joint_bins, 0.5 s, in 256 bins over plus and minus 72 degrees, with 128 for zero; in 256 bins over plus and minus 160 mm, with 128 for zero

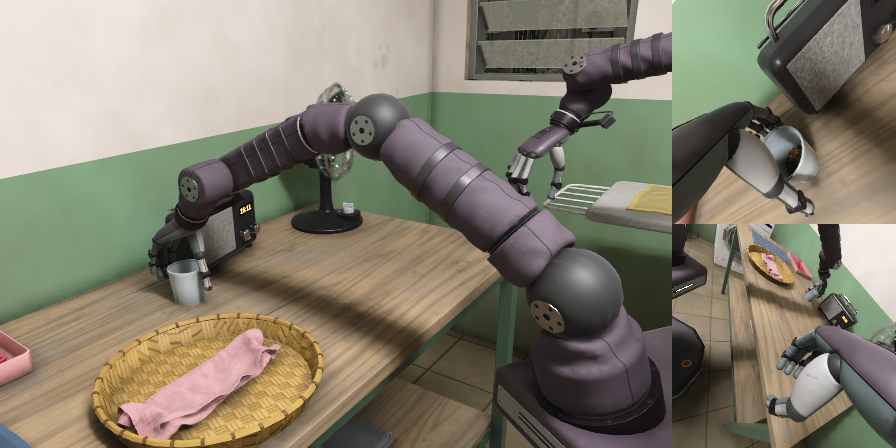R joints 28 20 52 103 -1 56 -66, 519 -101 992, 0 0 -100, 7 100 0, 40, tips 15 14 140, 21 69 141, 4 69 140, -13 70 136, -27 73 121. L joints 16 43 -28 63 6 29 -6, 644 658 870, 0 1 -100, -84 -55 0, 108, tips 15 19 139, 21 -104 141, 4 -104 141, -13 -105 136, -27 -104 121. Torso joints 443. Camera -461 670 1339, 90 -28 -32, -30 -95 -3

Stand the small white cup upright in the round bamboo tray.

128 128 128 128 128 128 128 89 128 128 128 128 128 128 128 128 128 128 128 128 128 128 128 128 128 128 128 128 128 128 192 128 123 128 128 133 128 128 133 128 128 133 128 128 133 128 128
